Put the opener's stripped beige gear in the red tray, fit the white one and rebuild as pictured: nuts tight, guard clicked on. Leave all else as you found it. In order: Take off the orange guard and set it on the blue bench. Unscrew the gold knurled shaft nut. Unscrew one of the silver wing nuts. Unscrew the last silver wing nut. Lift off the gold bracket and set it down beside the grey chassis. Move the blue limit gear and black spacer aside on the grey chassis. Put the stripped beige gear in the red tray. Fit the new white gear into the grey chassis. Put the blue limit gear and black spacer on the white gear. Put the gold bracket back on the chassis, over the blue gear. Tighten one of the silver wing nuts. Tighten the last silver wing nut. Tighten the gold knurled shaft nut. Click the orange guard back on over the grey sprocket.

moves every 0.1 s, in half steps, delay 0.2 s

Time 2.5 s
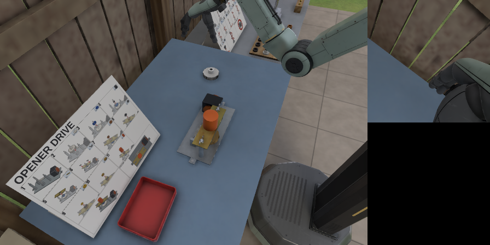C553 R507639469500600500409500542115t519487648i527625649m505626650r484626645e590628413

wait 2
Ri501500500m501500500r500488501
Ri502500500m502500500r500451492
Ri503500500m502500500r502431465
Rm502500500r503444438
Rr504476447
hold
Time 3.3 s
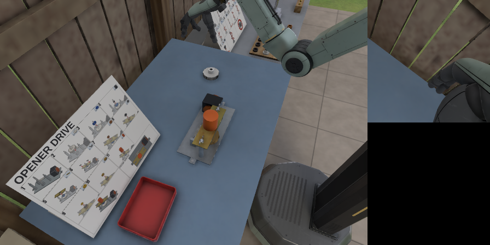C553 R507639469500600500409500542115t519487648i530625649m507626650r484560621e590628413

hold
R501500494i500499500
R503504460t500504501i500494501m500496500
R507506420t500507501i500491501m500493500
R509508398t500509501i500490500m500490500
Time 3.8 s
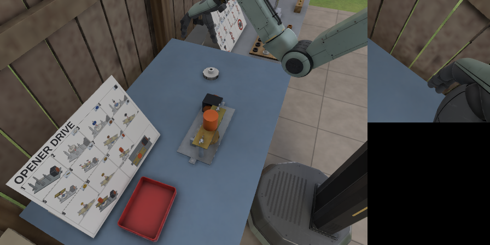C553 R507639468500600500409500542115t519487648i530624649m508626650r487549580e590628413

R508508392t500510500i500490500m500490500
R508510390t500510500i500490500m500490500
R510510390t500510500i500490500m500490500
R510510390t500510500i500496500m500489500
R508510392t500505500i500496500m500495500
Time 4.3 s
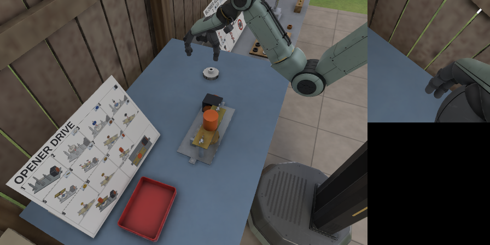C553 R509641439500600501409499543086t520503649i530606650m508610650r487549580e596636398

R508510390t500504500m500496500
R508510390498502500500t500503500r500500499
R510510392t500513500i500494500m500493499r500500497
R510508392t500501500i501500500m500499500r499500500
R508508392r500500501
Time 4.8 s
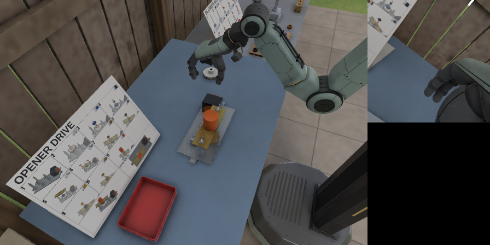C553 R512644408499600500410499544069t520512649i530601650m508601650r487549580e604642383

R508510394i500503500
R508508406
R506506426t500499500m500501500
R503504458
hold
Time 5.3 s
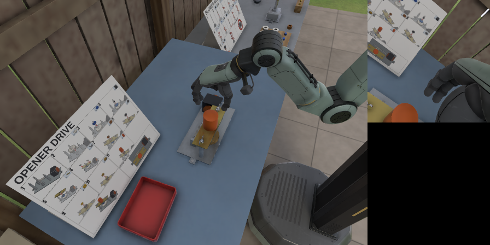C553 R514646380500600501410499544069t520512649i531601650m508600650r487549580e609644374

hold
hold
R498522500t500502500i500499500m500498500
R496546497t500501500i500501500m500499500
R496554499t500511499i500495499m500495499r500500499
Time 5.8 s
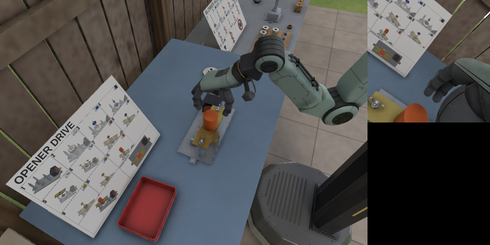C553 R514647377500600500410500543070t520512649i531601650m508601650r487549580e610644372

R496550499t500501500i500499500m500499500r499500500
R498530500t500501500i500499500m500499500
Rt500497500i500499500
Rm500499500
Rr501500500
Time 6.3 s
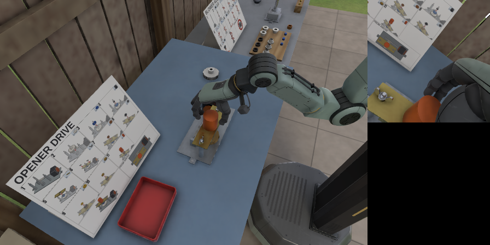C553 R513659377500600500410500543063t520516649i531599650m508598650r486549580e616645373

Rt500502500i500498500m500499500
Rt500505500i500495500m500496500
Rm500495500
Rt500504500i500495500m500495500
Rt500504500i500496500m500495500
Ri500496500m500495500
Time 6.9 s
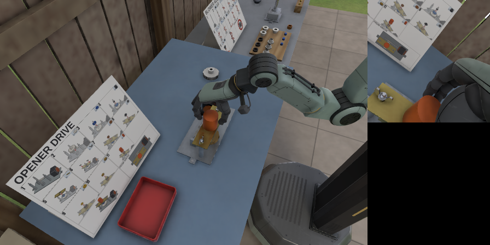C553 R513658377500600500410500543054t520520648i530593650m508593650r487549580e616645373

Rt500503500i500496500m500495500
Rt500504500i500499500m500499500
R500500500t501512498i500495499m500495498r500500499
Rt502526494i499488498m500489496r500500496
R500498500t503537489i498482496m500483494
R498488500r500500496
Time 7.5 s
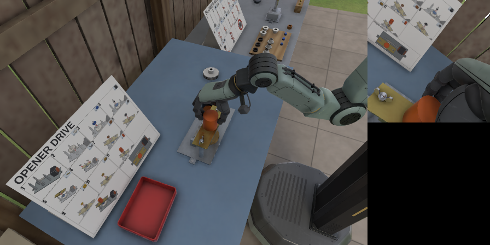C553 R513658377500600500410500543045t520524648i531588650m508587649r487549579e616645373

R498476500t503537488i498480495m499481494r500500497
R500458500r500500497
R502448500r500500497
R498432498t503536489r500501497
R493428491r500501497
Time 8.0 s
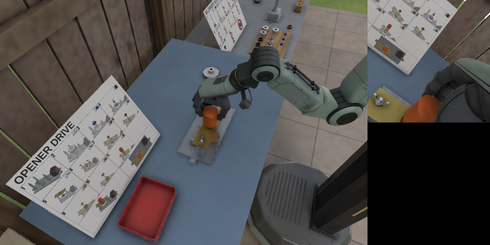C553 R513652377500600500410500543042t520526648i531587650m507587649r487549573e613645372

R476454462
R461486433r499501498
R451506417
R448514412
R450522413r500501499
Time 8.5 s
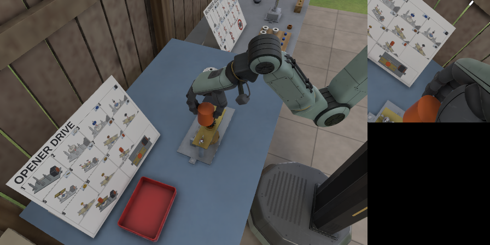C553 R507640366500600500410500544042t520526648i531587650m507587649r486550569e600641369

R451532417
R457550428
R465570441
R478588462
R491596482
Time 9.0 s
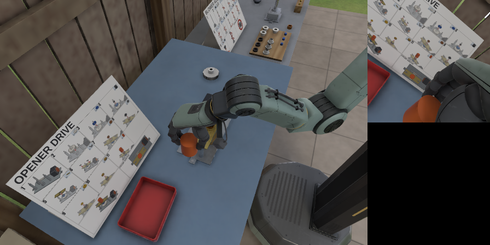C553 R494650344501600500410501544042t520526648i531587650m507587649r486552568e592637360

R499598496
R500590500
R502572502
R502550502
R502534502
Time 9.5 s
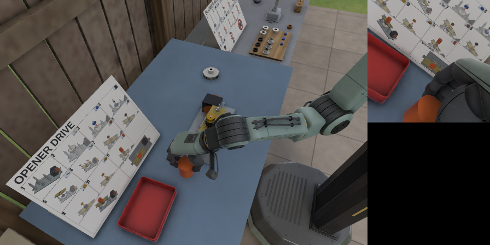C553 R491675340501600500410501543042t520526648i531587650m507587649r486552568e598639360

R502524502
R500512502
hold
hold
Rt502528493i498485497m500486496
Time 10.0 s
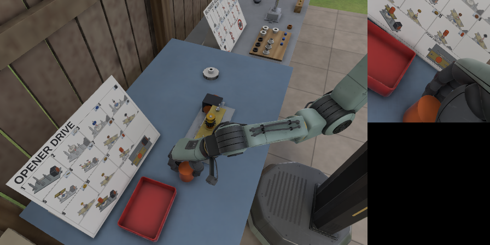C553 R491682340500600500410500543042t520526648i531587650m507587649r486552568e600640361

Rt501510498i499495499m500495499
Rt500499500i500501500m499500500
Rm500501500
Ri500501500
Rt500500499i500501500m500501500
Rt500498500i500503500m500503500
Rt500493500i500507500m500507500r500499503
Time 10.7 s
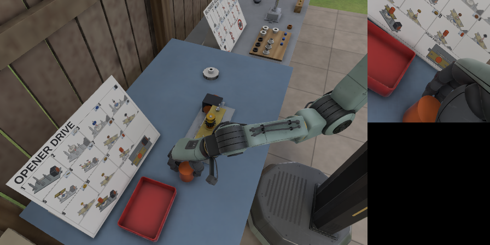C553 R491682340500600500410500543047t520523649i531589650m507589650r486552568e600640361

Rt500491500i500508500m501509500r500498507
Rt500495500i500505500m501505500r500497508
Ri500501500r500499506
Rr500499505
R500496500
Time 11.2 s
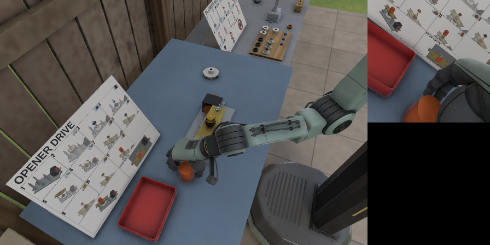C553 R491682340500600500410500543063t519515648i531598650m508597650r486549575e600640361

R500472500
R500444500
R503432507500502500500
R510432516500504500500
R519432534500512500500
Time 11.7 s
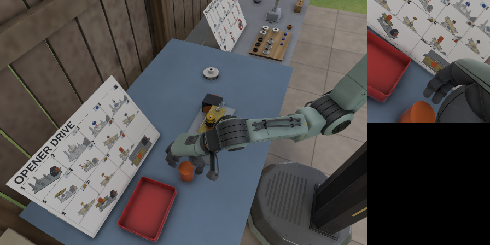C553 R491674340499600500410500544063t520515648i531597650m508597650r486548579e599640360

R528432549500522498500
R535432559500526498500
R536434563502526498500
R539442567500526498500
R541452570500528498500
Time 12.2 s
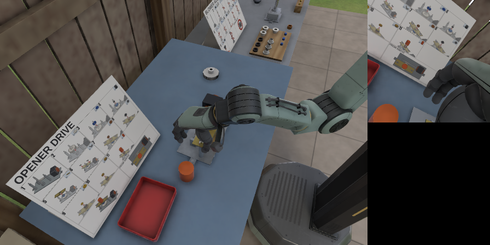C553 R498655352499600499419499558063t520515648i531597650m508597650r486548579e598639362

R541472570502528498500
R541492568502528498500
R538510565500528498500
R531518556500524498500
R519514534502514498500
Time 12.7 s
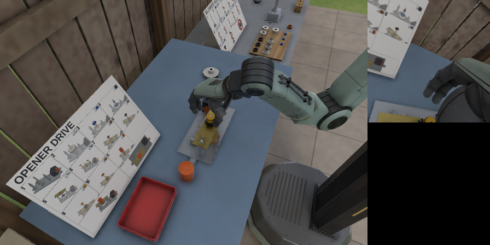C553 R510647371499600500437500577063t520515648i531597650m508597650r486548579e600640365

hold
hold
R500500498500500498500
hold
hold
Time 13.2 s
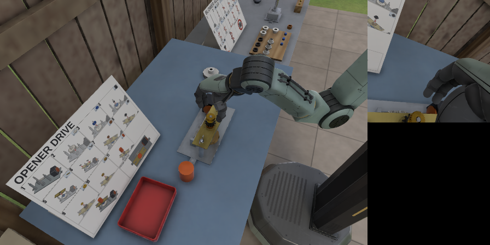C553 R513649377499600500444500583063t520515648i531597650m508597650r486548579e603642368

R500516502t500502500i500498500m500498500
R500530500t500505500i500495500m500495500
R502536498t500509500i500492500m500492500
R500532498t500509500i500495500m500495500
R500520500t500503500i500495500m500495500
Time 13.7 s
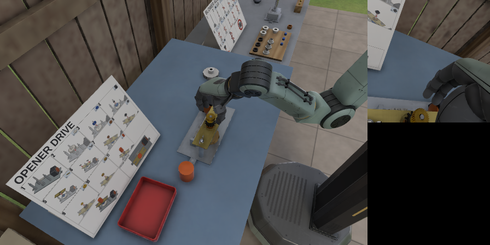C553 R513653377500600500444500583056t520518648i531594650m508594650r486548579e604642368

Rt500502500i500496500m500496500
Ri500499500m500499500
Rt501514498i499494499m500494498r500501498
Rt500501500i500497500m500497500r500500501
Rt500501501i500496501m500496501
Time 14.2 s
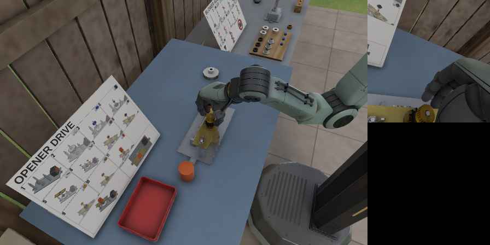C553 R513657377500600500444500583042t520526648i531587650m508587650r486548579e607643368

Rt499500501i500497501m500497501
Ri500495500m500495500
Rt500505500i500493500m500495500
Rt500505500i500494500m500495500
Rt500505500i500494500m500495500
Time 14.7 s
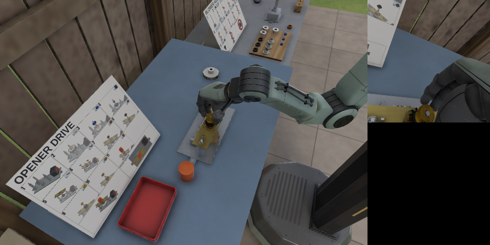C553 R513657377500600500444500583029t519531649i531580650m508579650r486548580e607643368

Rt500499500i500498500m500495500
Rt500504499i499496499m500498499
Rt501515496i499491497m500495497r500501497
Rt502524493i498487496m499491496r500500496
Rt503526491i498486495m499489495
R500498500500496500500r500500497
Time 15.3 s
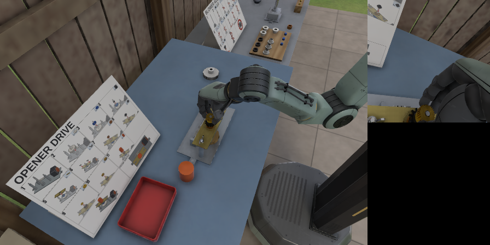C553 R513657377500600500444500583020t520535649i531574650m508574649r486549578e607643368

R500498500500474500500i498486495r500500497
R500498500500448500500t502525492r500500497
R502498500500432500500r500501497
R502498502500426502500m500489496r500501497
R502498502500426502500
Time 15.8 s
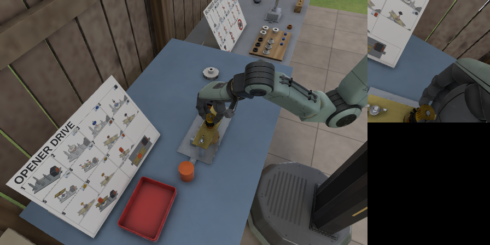C553 R513657376501600500423500564019t520536648i532574650m507574649r486548573e611644370

R502498500500426500500r500501497
R500498502498426500500
R500498502498442502500
R502498500500474502500r500502498
R502498500500494500500
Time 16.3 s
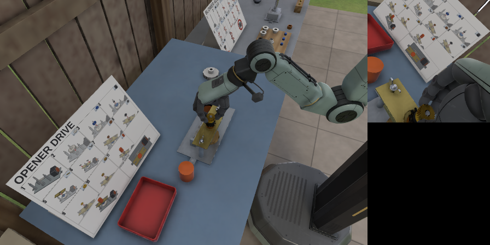C553 R513657377500600500400500499019t520536648i532574650m508574650r486550569e616645375

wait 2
Rt501513497i498493498m500494498
Rt499500500i500499500m500499500
Rt500499500i500501500m500501500
hold
R500500500t500500499i500500499m500501499
R500500500t500499500i500500499
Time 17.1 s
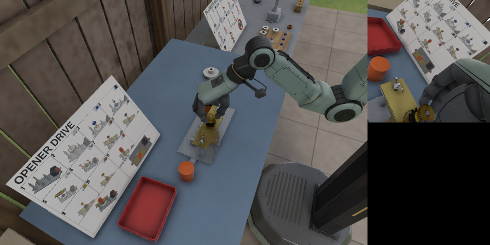C553 R513656377500600500400500493023t520534649i532577651m508576650r486552567e616645376

Rt500495500i500505500m500505500r500499501
Rt500492500i499510500m500509500r500498505
Rr500497508
Rt500497500i499504500r500497508
Rr500499506
Rr500500504
R500500500500516500500
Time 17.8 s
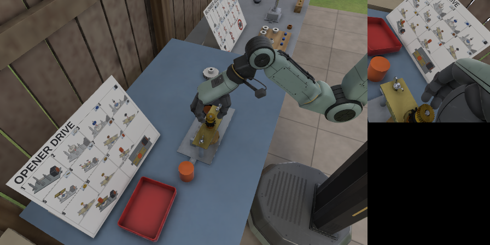C553 R513656377500600500400500493040t519526648i531586650m508585650r486549575e616645376

R500500500500544500500r500500502
R500500498500562500500
R500500498500566500500
R494502501499552494500
R483506507494524485500
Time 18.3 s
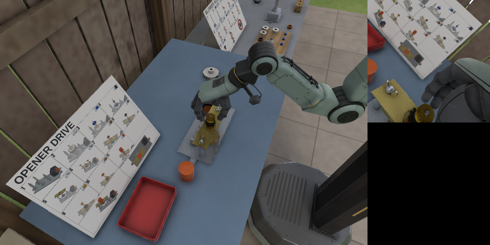C553 R514657377500600500402500521040t519526649i531586650m508586650r486548580e617645374

R478508512489506478500
R480508511488500476500
R488504514491498480500
R494500523t500505500
R491500529t499508499
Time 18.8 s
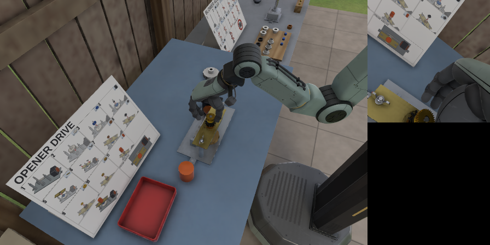C553 R510658378515599492411517543044t519522649i531586650m508586650r486548580e604642374

R481498527t499510499
R473498518t500512499
R467500505t503512499
R467500488t506510499
R476498476t507506499
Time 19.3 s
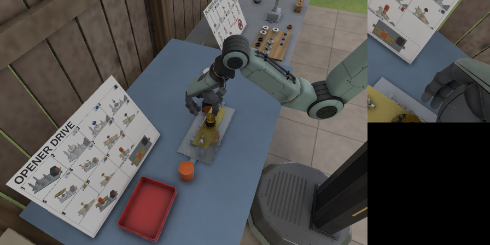C553 R508658384519598491412521543044t515523649i531586650m508586650r486548580e599640376

R491500470
R503500468t506497501
R515500472t504494502
R526502480t503490502
R532502489t500487502
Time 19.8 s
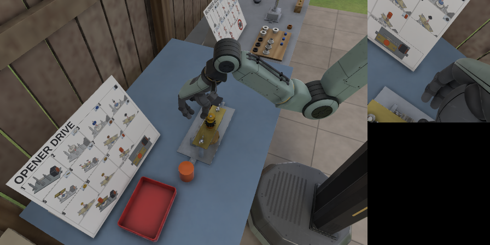C553 R502658379518598491412521543029t520538647i531586650m508586650r486548580e595639375

R536504504t496484502
R529502519t492485502
R519500530t489490501
R505500533t488497500
R489500531t491503499
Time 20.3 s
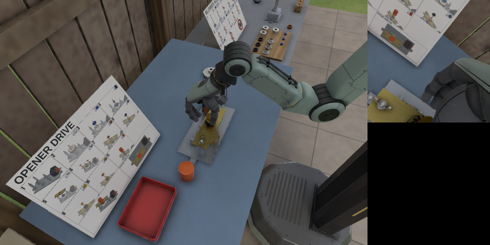C553 R509658377518598491412520543044t528522649i531586650m508586650r486548580e600641374

R476500520t495506499
R472500508t499507500
R472500495t502508500
R476500484t506508500
R484500473t509507500
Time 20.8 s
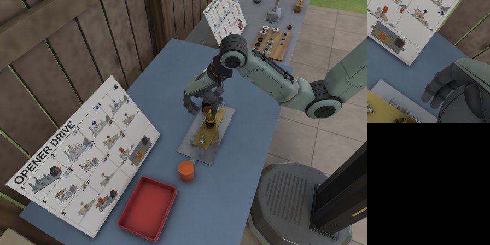C553 R506658384519598491412521543047t512520649i531586650m508586650r486548580e597640376

R496500465t511503500
R508502465t513498501
R523504471t511493502
R533504483t506488503
R537504498t501486503
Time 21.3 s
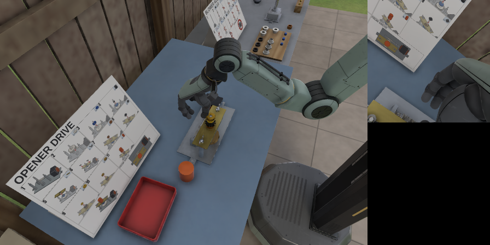C553 R502657379518598491412520542029t519538646i531586650m508586650r486548580e595639374

R532502513t495486502
R522502524t492490501
R509502530
R496500534t490502499
R484500526t492506499
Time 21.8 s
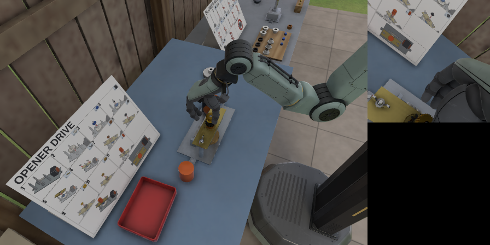C553 R509658378518598491412520543047t528519650i531586650m508586650r486548580e600641374

R473500514t494510499
R469500503t499512499
R471498489t503512499
R480498476t507510499
R491500468t509506500
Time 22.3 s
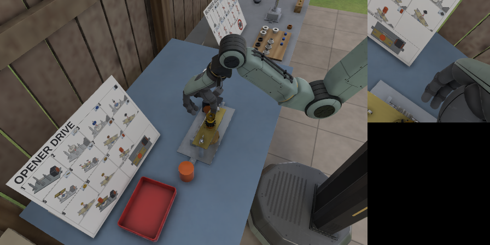C553 R505658384519598491412521542046t511521649i531586650m508586650r486548580e597640376

R499502469t511501501
Rt510495502
Rt507492502
Rt504490502
R504502499t501490502
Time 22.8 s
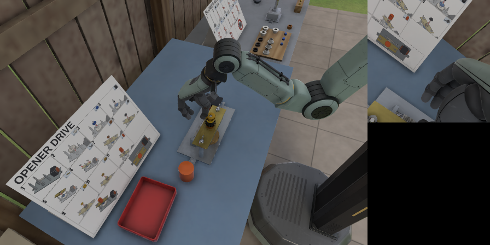C553 R502657379518598491412521542031t521536647i531586650m508586650r486548580e594639374

R507502495t499489502
R516502487t497489501
R527502484t496489501
R536502492t493488501
R536500506t492490501
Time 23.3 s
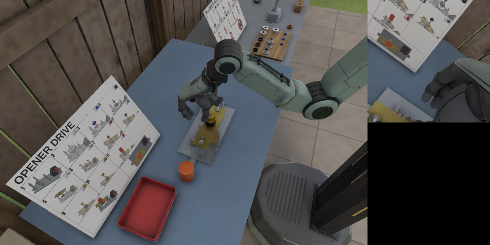C553 R503657378518598491412520543035t526531648i531586650m508586650r486548580e595639374

R529500519t490494500
R518500523t491499499
R508502515t493504499
Rt497505499
Rt500506499
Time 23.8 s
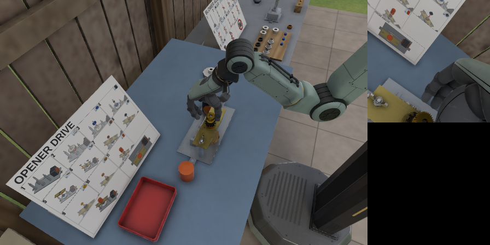C553 R510657379518598491412520543049t518518649i531586650m508586650r486548580e601641374

Rt502507500
R499500504t503507500
R495498515t504507500
R488498522t504508499
R478498521t504509499
